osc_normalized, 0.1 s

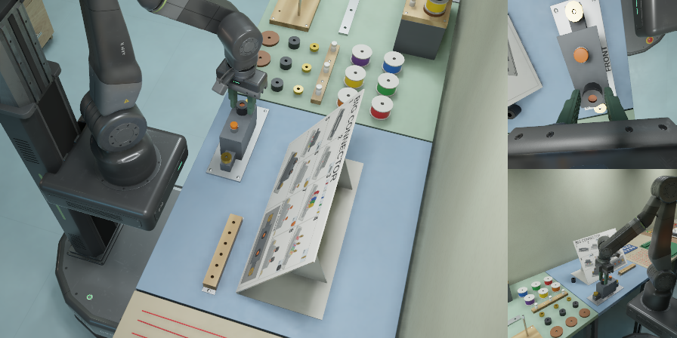R 306 176 107, 0 0 -100, -99 17 0, 36. Base. Camera 604 -683 1188, -17 53 -83, 95 30 0

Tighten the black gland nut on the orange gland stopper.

[0.003, 0.004, 0.004, -0.001, 0.000, 0.296, 0.35, 0.000, 0.000, 0.000]
